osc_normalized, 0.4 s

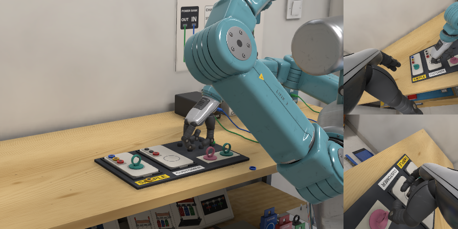R 534 -20 893, 1 0 -100, 33 94 1, 13, tips 18 28 106, 17 67 108, 7 44 74. L 393 115 1167, 0 0 -100, -100 0 0, 96, tips 15 12 123, 21 -106 124, 4 -106 125. Base. Camera -90 1168 1373, 49 -83 -28, -86 -52 2

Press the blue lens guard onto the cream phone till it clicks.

[-0.529, -0.191, -0.004, -0.006, 0.000, 0.070, 0.74, 0.000, 0.000, 0.000, 0.000, 0.000, 0.000, 0.000, 0.000, 0.000, 0.000, 0.000, 0.000, 0.000, 0.000, 0.000, -1.00, 0.000, 0.000, 0.000, 0.000, 0.000, 0.000, 0.000, 0.000, 0.000, 0.000, 0.000, 0.000]
